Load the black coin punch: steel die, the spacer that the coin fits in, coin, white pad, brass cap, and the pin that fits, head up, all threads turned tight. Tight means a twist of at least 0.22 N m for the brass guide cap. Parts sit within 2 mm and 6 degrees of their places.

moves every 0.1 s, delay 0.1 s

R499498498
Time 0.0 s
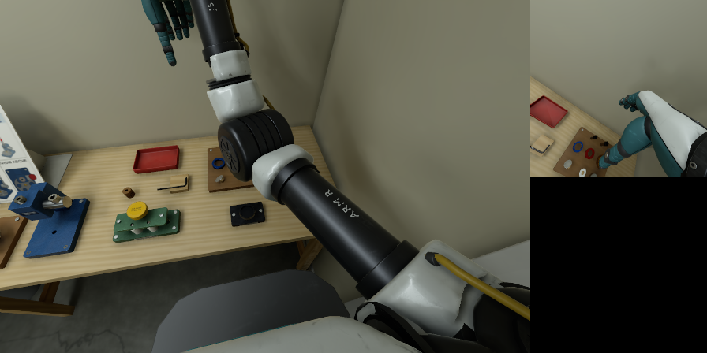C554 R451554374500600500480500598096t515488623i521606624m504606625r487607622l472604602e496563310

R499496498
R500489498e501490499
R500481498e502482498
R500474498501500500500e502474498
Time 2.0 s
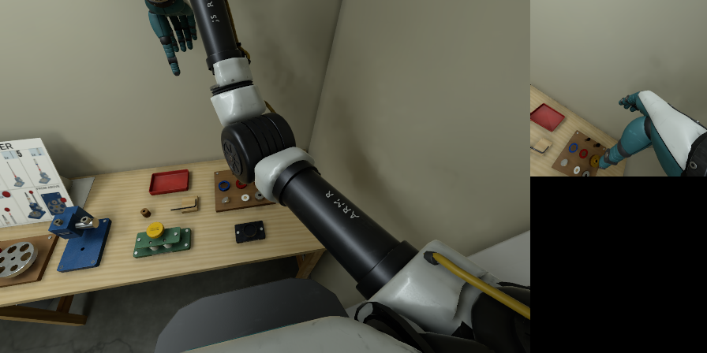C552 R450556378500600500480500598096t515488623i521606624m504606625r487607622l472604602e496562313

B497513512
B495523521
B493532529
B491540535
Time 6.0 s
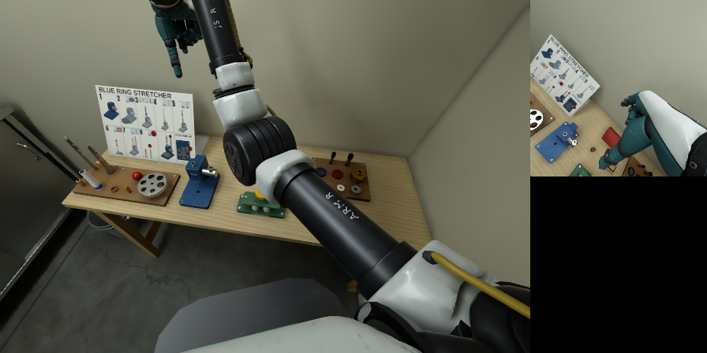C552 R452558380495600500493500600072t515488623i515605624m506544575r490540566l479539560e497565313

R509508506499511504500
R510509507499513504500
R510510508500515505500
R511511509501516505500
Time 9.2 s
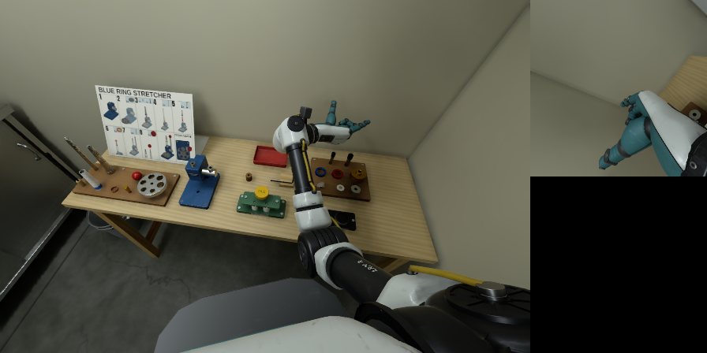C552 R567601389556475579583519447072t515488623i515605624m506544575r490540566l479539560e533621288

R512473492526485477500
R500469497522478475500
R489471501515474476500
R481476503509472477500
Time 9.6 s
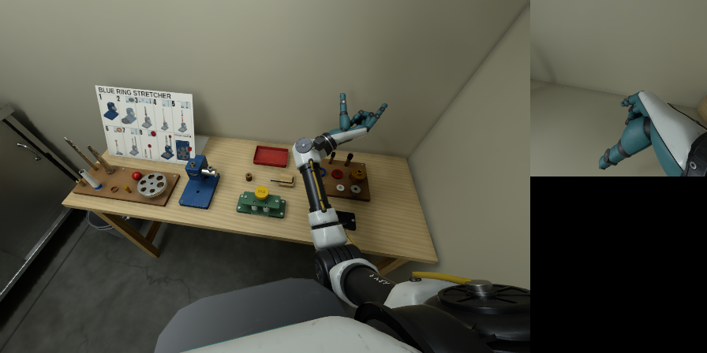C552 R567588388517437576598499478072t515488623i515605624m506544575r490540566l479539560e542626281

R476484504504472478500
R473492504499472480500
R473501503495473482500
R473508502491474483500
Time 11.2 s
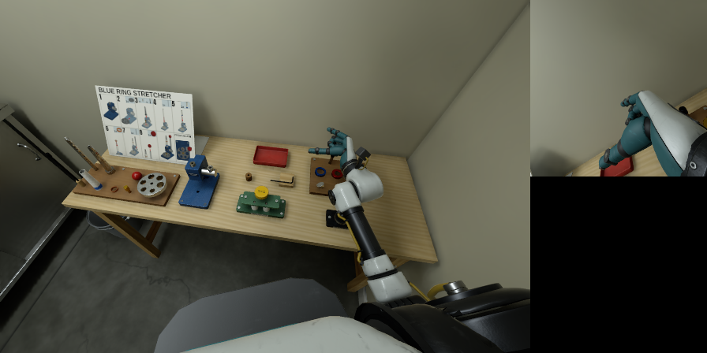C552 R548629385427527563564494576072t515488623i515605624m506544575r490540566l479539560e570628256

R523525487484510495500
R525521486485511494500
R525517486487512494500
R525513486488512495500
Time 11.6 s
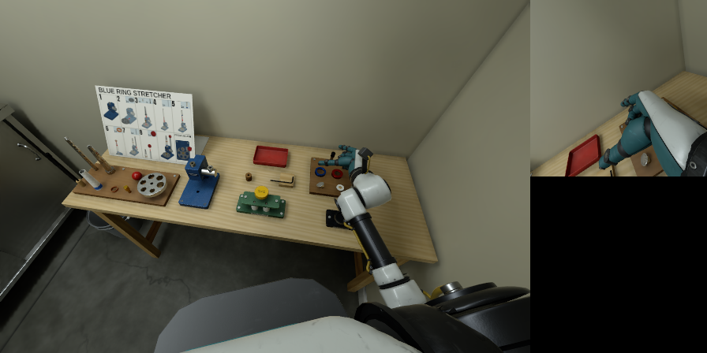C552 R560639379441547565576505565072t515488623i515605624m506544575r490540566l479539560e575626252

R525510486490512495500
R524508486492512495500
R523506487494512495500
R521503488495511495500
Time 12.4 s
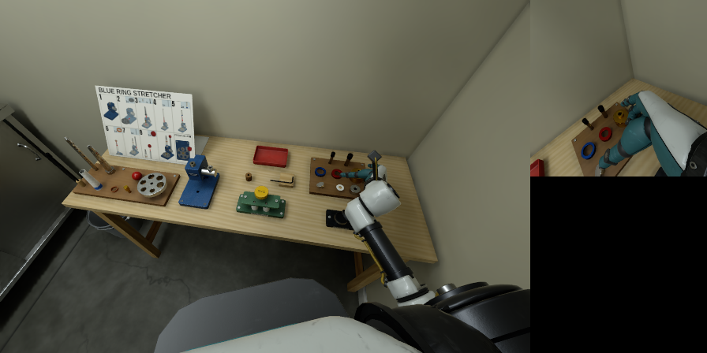C552 R580645368471565570593503536072t515488623i515605624m506544575r490540566l479539560e582624247

R511498493499507497500
R509498494499506498500
R507498495499504498500
R504498497499503499500
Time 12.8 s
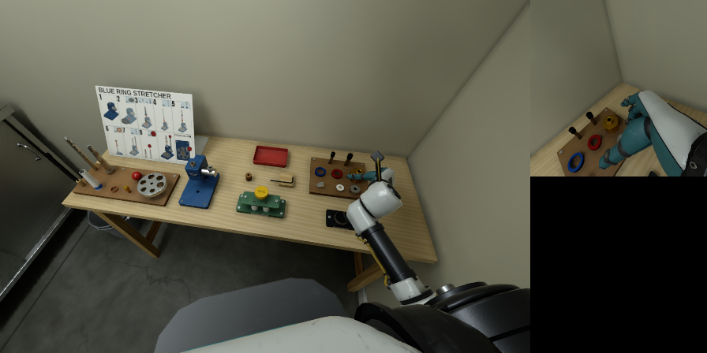C552 R585644366479567571596501528072t515488623i515605624m506544575r490540566l479539560e583623246

R502498498500502499500
hold
hold
hold
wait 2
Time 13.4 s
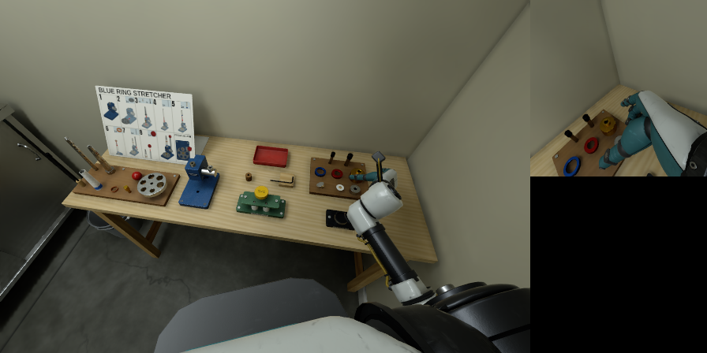C552 R586644365481567572597500526072t515488623i515605624m506544575r490540566l479539560e583623245

R498498500
hold
R498498500
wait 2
R499498501t500503501i500494501
Rt500512501i500484501
R500504501i500484501
R501511501t500512500i500487500
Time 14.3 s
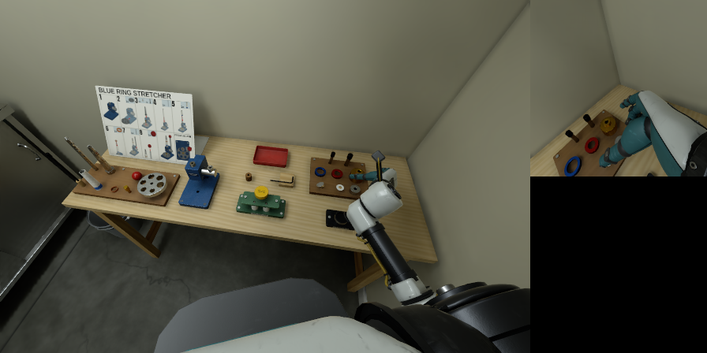C552 R586644365481567572597500526057t515496625i515593625m506544575r490540566l479539560e583623246

R501517502t500511500i500489500
R501519502t500513500i500494500
R502521502500499500500t500506500i500499500
R502522502t500510499i501489499m500500499r500500499l500500499
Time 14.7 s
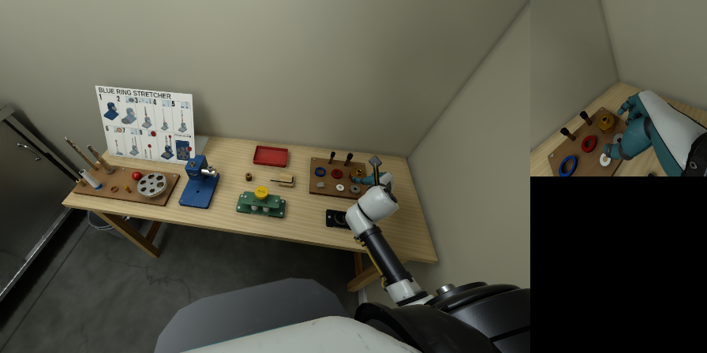C552 R587652366481567572597500526037t515510624i515581625m506544575r490540566l479539560e580625245

R502523502t500503500i500498500m500500499r499500500
R502522503t500503500i500496500r499500500
R501519503t500499500i499504500m500500501r500500501
R501517502l501500500
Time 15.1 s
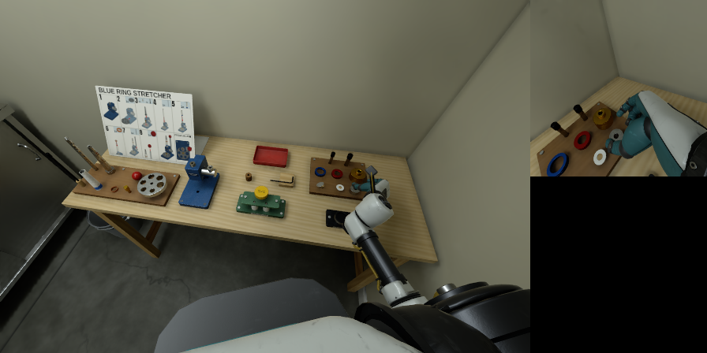C552 R588662367480567572596500527030t515515624i515576625m506544574r489540566l478539559e576626247

R500514501i500502500
R500511501
R500508501
R499505501
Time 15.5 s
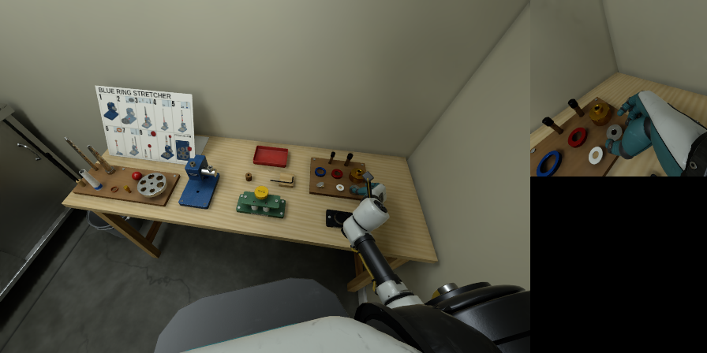C552 R589669368480567572596500527032t515514624i515579625m506544575r490540566l479539559e575627248

R499502501499500499500
hold
hold
hold
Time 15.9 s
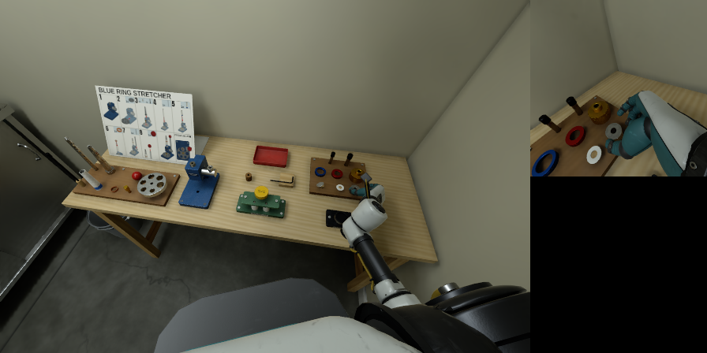C552 R589670368480568571596500527032t515514624i515579625m506544575r490540566l479539559e574627248

R499506502
R498514505
R497515506
R497512506
R498506503
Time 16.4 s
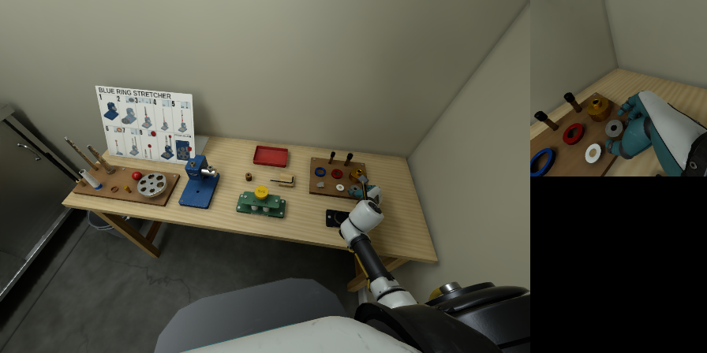C552 R588675370480568571596500527032t515514624i515579625m506544575r490540566l479539559e571628252

hold
hold
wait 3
R500498500
hold
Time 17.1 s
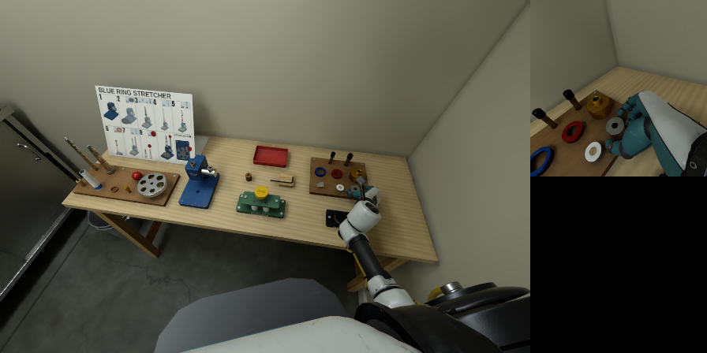C552 R588676371480568571596500527032t515514624i515579625m506544575r490540566l479539559e570628252

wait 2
Rt500505500i500495500
hold
Rt500505500i500496500
Rt500504500i500496500
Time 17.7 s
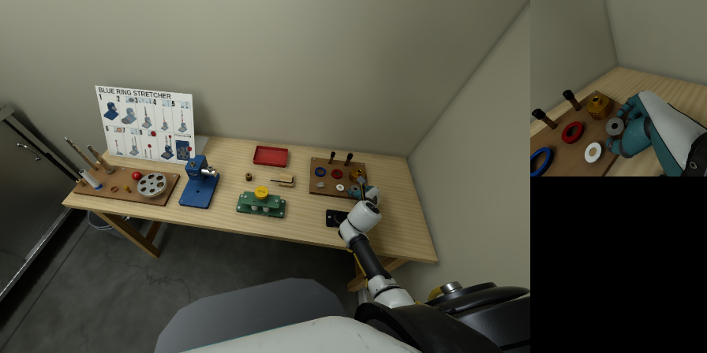C552 R588676371480568571596500527026t515518624i515575625m506544575r490540566l479539559e570628252

Rt500503500i500496500
Rt500503500i500496500
Rt500499500i500496500
Rt500499500i500501500
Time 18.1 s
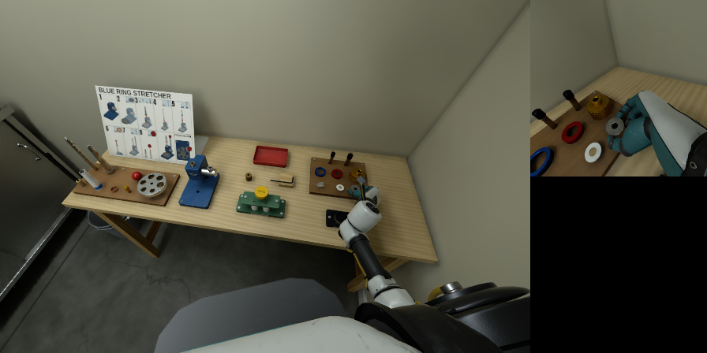C552 R588676371480568571596500527022t515520624i516571625m506544575r490540566l479539559e570628252

Rt501510498i501491498m500500498r500500498l500500499
Rt501521495i502480494m500500497r500500497l500500497
Rt502529492i503473491m500500497r500500497
Rt502527492m500500497r500500497l501500497
R499495498t503528492m500500497r500500497
R498488497500499500500m500500497r500500497l501501498
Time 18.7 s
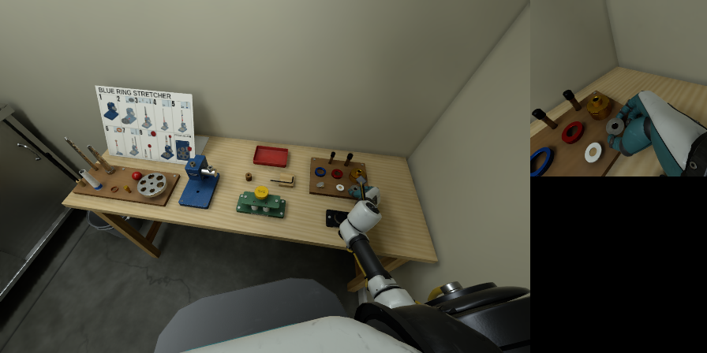C552 R588676371480568571596500527019t515523624i515569625m506544570r490540562l479539556e571628251

R492480490501498500500i505474491m500500497r500500497l500500498
R484477477501496500500
R477481464500493500500m500500497r500501497l500500498
R473486457500492500500
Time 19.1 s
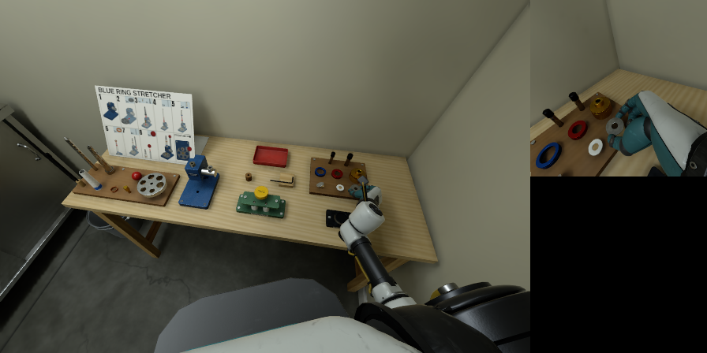C552 R584669363477567570595500531018t515523624i517569625m506544567r490540559l479539553e574627240

R471494456500492500500m500500497
R472502458500492500500m500501498r500501499l500501499
R477508466500493500500
R485512480
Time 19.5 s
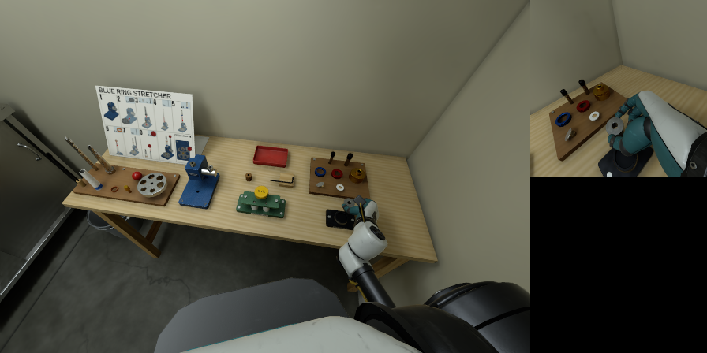C552 R572668345469568567591500542019t514523624i518569625m506544564r490541557l479540552e573624223

R492511491500498500500t505527491m500501499r499501499l500501499
R497506498
R499500501500499501500
hold
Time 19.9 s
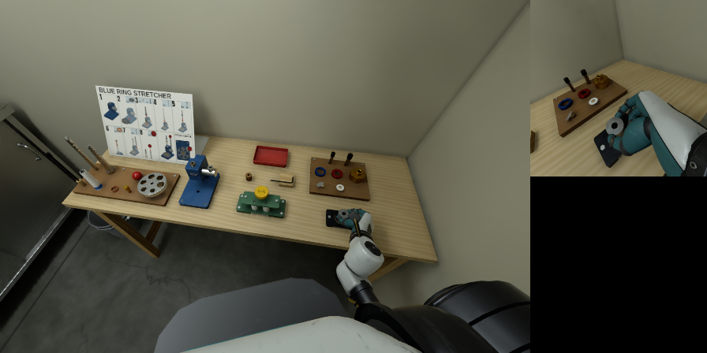C552 R569672341468567566590500544019t515523624i518569625m506546563r490542556l478542551e571624221

hold
R499499500
R500501500
R500503500
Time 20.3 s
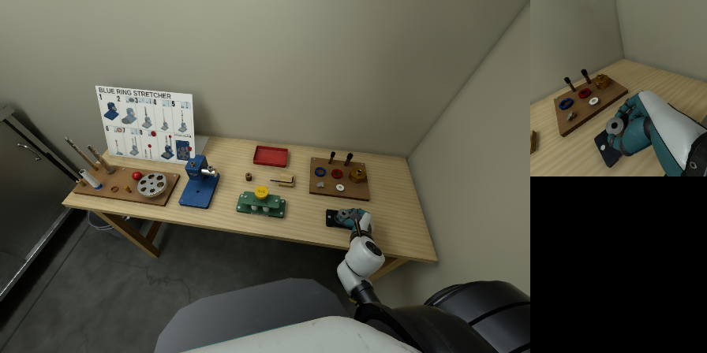C552 R569672341467567566589500545019t515523624i518569625m506546563r490542556l478542551e571624221

R500503501t505527492r500501499
R499504501
R498504501
R499504500
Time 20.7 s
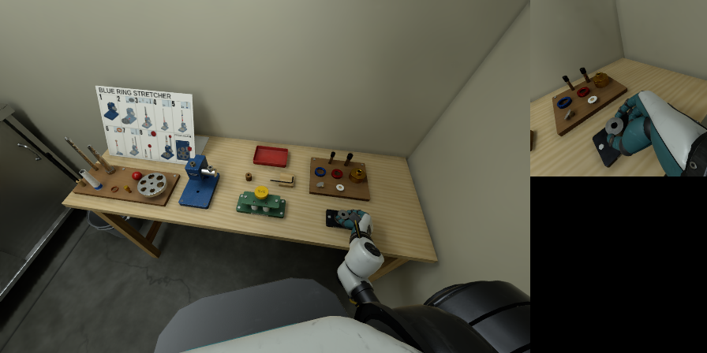C552 R569675341467567566589500545019t516523624i518569625m506546563r490543556l478542551e571625222

R499504500
R499504501
hold
hold
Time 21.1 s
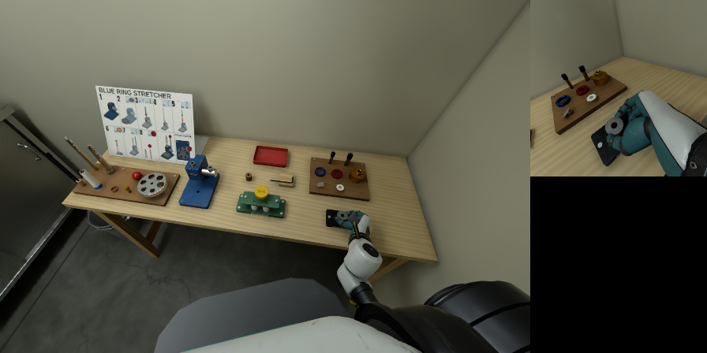C552 R570676341467567566589500545019t517523624i518569625m506546563r490543556l478542551e571625222

hold
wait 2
R499500501
Rt504527491
hold
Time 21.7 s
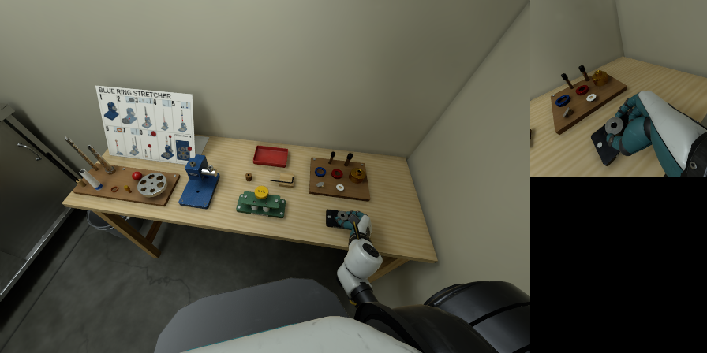C552 R570676341467567566589500545019t517523624i518569625m506546563r490543556l478542551e571625222

hold
Rt503521494i501480494
Rt501507499i500493499
Rt500499500i500501500
Rt500497500i501503500
Rt500495500i501505500
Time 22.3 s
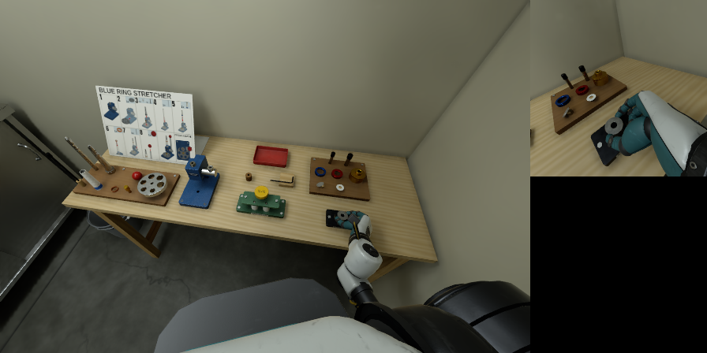C552 R570676341467567566589500545023t518521624i518571625m506546563r490543556l478542551e571625222

Rt499483500i499517500m500499505r500498504l500499504
Rt498486500i498514500m500498507r500499503l500499503
Rt498491500i497508500m500498507r500498506l501498505
Rt498499500m500500506r500499504l500500503
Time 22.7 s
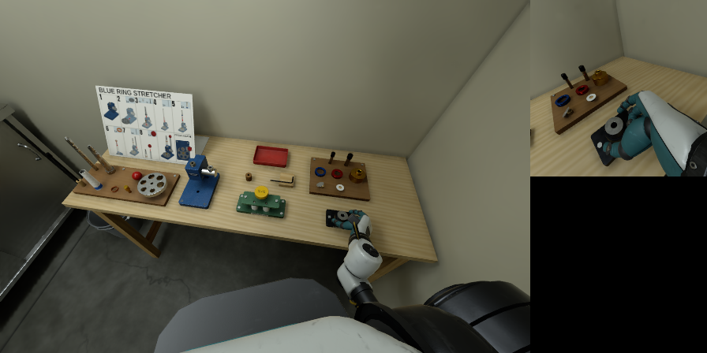C552 R570676341467567566589500545044t516506624i516586626m506543569r490541560l478540554e571625222

Ri499500500m500500504l500500503
Rm500500503r500500502l500500502
Rr500500502
R499497501r500500502l501500501
R500490498r500500502l501500501
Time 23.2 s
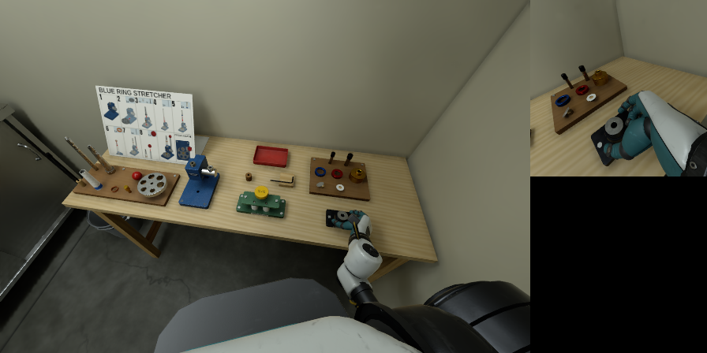C552 R570676341467567566589500545043t515507625i515586626m506543574r490540564l478540558e571625222

R501482495r500500502
R502480495l500499501
R502483496
R500490498
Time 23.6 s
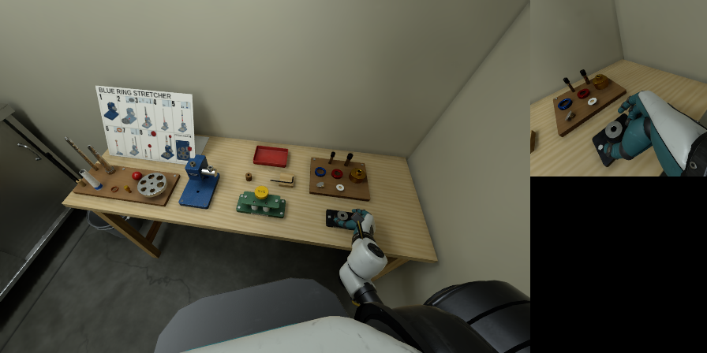C552 R571670339467567566589500545043t515507625i515586626m506543574r490540566l478539559e575622219

hold
hold
hold
R498492506500500499500t500502500i500498500
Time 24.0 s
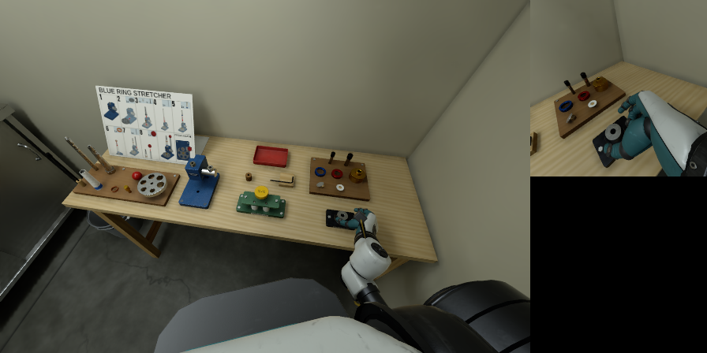C552 R571668339467567566589500545043t515507625i515586626m506543574r490540566l478539559e575622219

R497485513499499499500t501511500i501488500m500500498r500500498l501500499
R494485528498498498500t500503500i500496500m500501500r500500499l501500500
R492490541497497498500t501514498i501486498m500500498r500500498l500500499
R491495548495496497500t500497500i499504500m500500501r500500501l500500501
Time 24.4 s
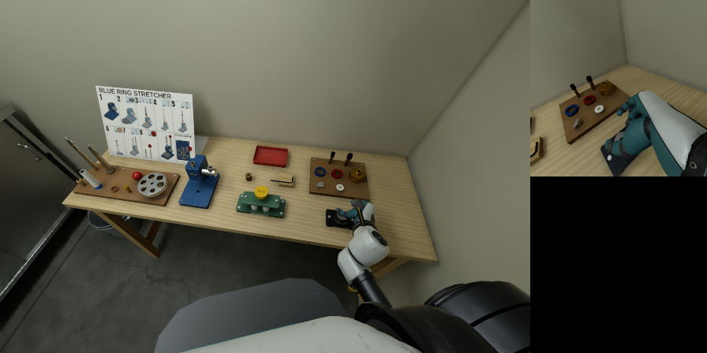C552 R569664350466569564588499547030t515515624i516577625m506544573r490540565l479539559e572626228

R490498550494495496500i499506500
R490501549494495496500
R490503549494495496500m500500501
R490505549495495496500
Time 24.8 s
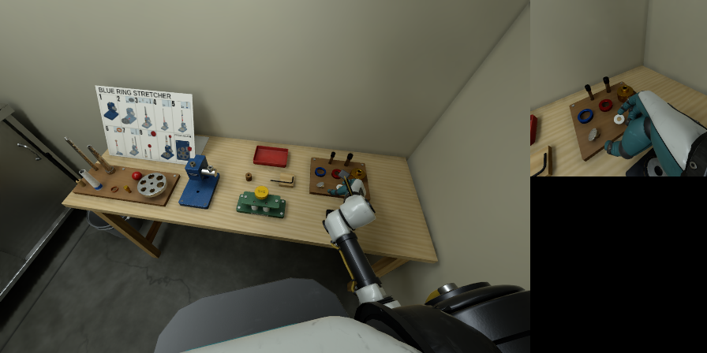C552 R565665371466576555584499554037t515511625i515583625m506544574r490540566l479539559e563631250

R490507547495495496500
R490510544495496497500
R490511538497497498500
R492511526498498498500
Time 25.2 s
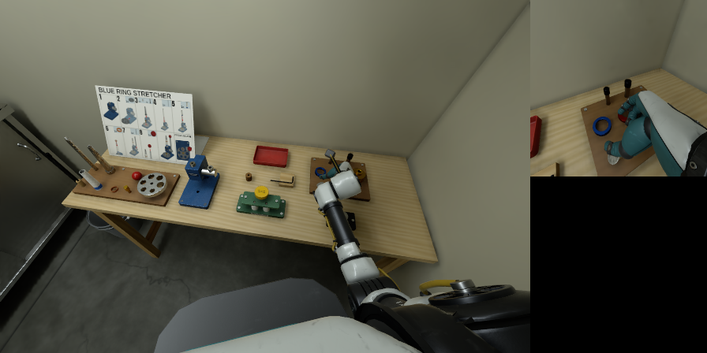C552 R561670389466581547580500559038t515511625i515583625m506544574r490540566l479539560e554629271

R495509514
R497505505
hold
hold
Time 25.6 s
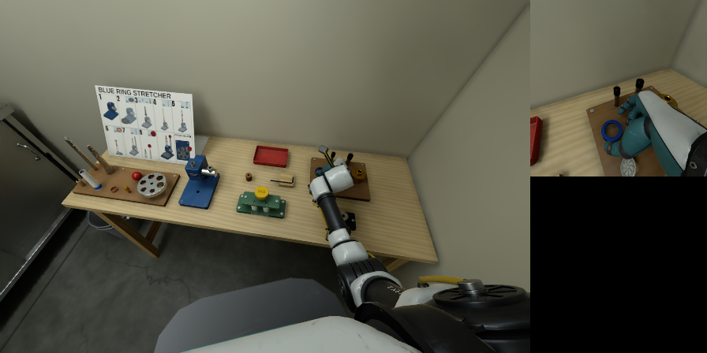C552 R560673393466582546580499560038t515511625i515583625m506544574r490540566l479539560e552627276

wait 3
R500498499
R500498498
hold
hold
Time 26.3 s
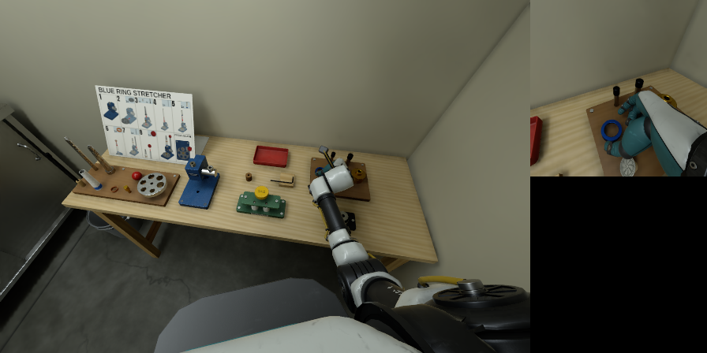C552 R560673393466582546580499560038t515511625i515583625m506544574r490540566l479539560e552627275

hold
R497504502
R496510504
R496511504
R496508503
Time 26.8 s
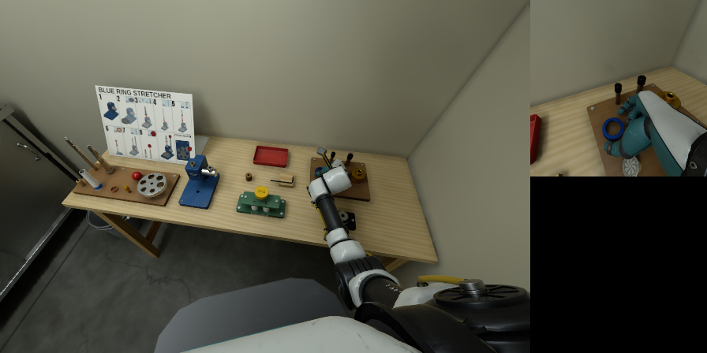C552 R559677394466582546580499560038t515511625i515583625m506544574r490540566l479539560e550627278

R497503501
hold
R500498499
hold
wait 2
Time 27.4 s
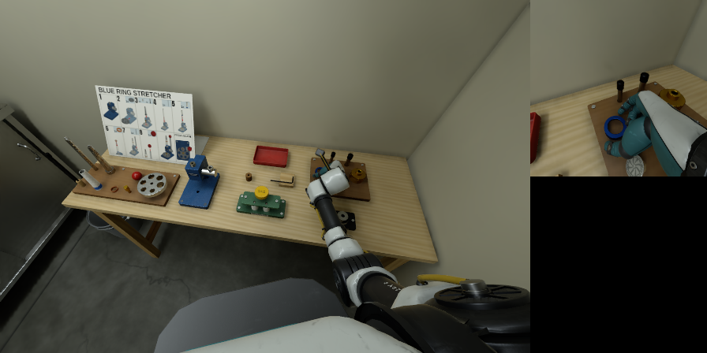C552 R558678395466582546580499560037t515511625i515583625m506544574r490540566l479539560e550627278

Rt500505500i500495500
hold
Rt500505500i500495500
Rt500504500i500495500
Rt500504500i500495500
Rt500504500i500495500
Rt500504499
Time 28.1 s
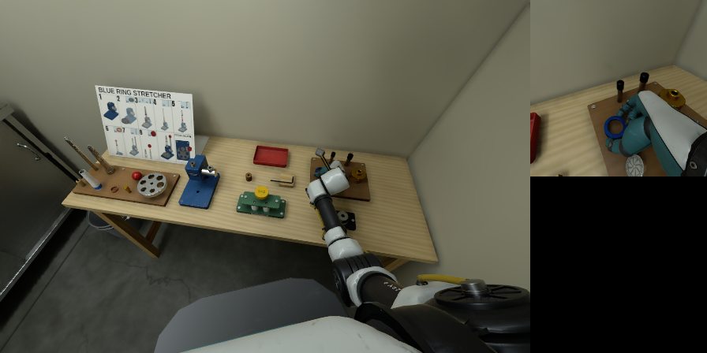C552 R558678395466582546580499560028t515517625i515576625m506544574r490540566l479539560e550627278

Rt501513498i502488498m500500497r500500498l500500498
Rt501520495i502480495r500500497l501500497
Rt501521496i502479495m500500497r500500497
R499495498t501522495i502478495m500500497r500500497l501501497
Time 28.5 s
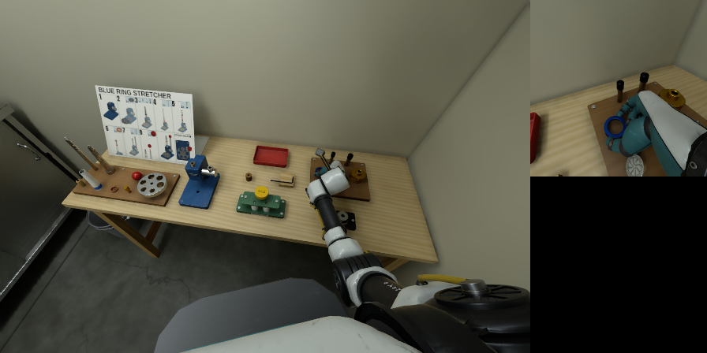C552 R558678395466582546580499560025t515519624i515574625m506544572r490540564l479539557e550627278

R500488497t501522495i503478495m500500497r500500497
R502482488500501500500m500500497r500500497l500500498
R504480474500502500500m500500497r500500497l500500498
R506482461500503500500
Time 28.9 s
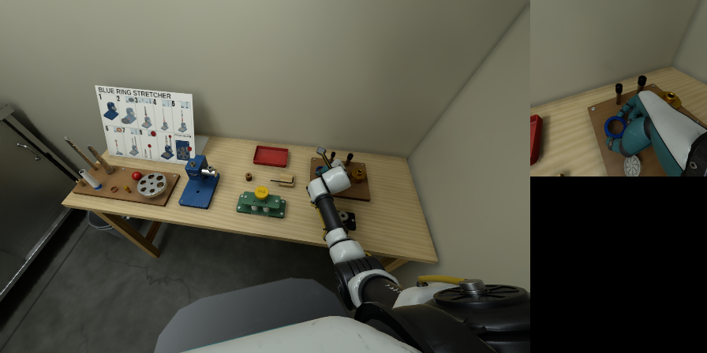C552 R559673391467582547581499559025t515519624i514574625m506544568r490540560l479540554e552629271

R508484454500504500500m500500497r500501497l500501498
R509487450500504500500
R509491449500505500500
R509494449500505500500m500501498r500501499l500501499
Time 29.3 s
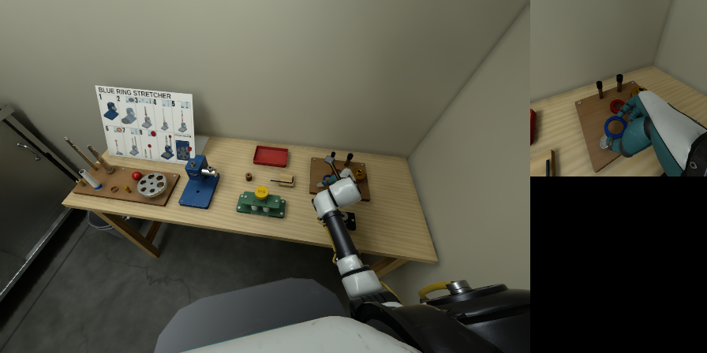C552 R563667372470582548584499554025t515519624i514574625m506544565r490541557l478541552e559632252

R509496449500505500500
R509499451500505500500
R509503454500504500500r499501499
R506507464500502500500
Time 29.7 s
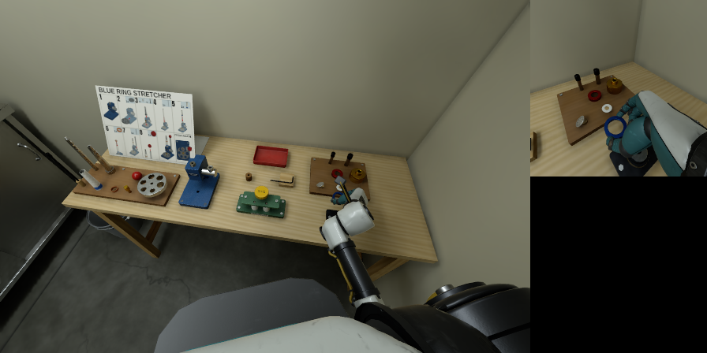C552 R568667351474582551588499547026t515519624i514574625m506545563r490542556l478541551e566629232

R503510477500501500500
R501509489
hold
R499501500
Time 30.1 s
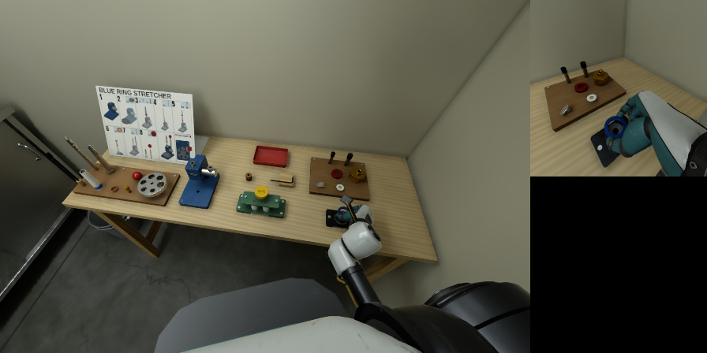C552 R569670342474582551589499546026t515519624i514574625m506545563r490542556l478542551e567627226

hold
hold
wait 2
R499499502
hold
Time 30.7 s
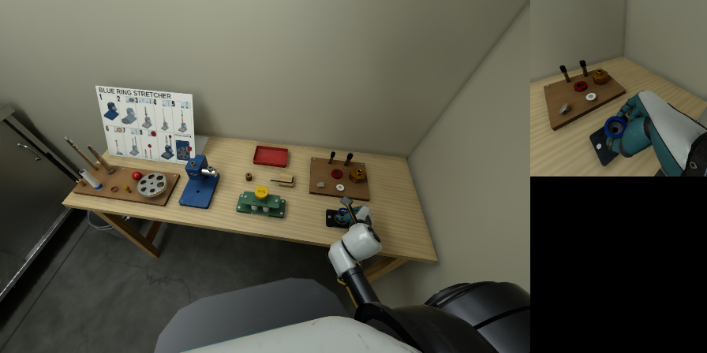C552 R569671342474582551589499546026t515519624i514574625m506545563r490542556l478542551e567627226

hold
hold
R499500500
R499501500
R498502500
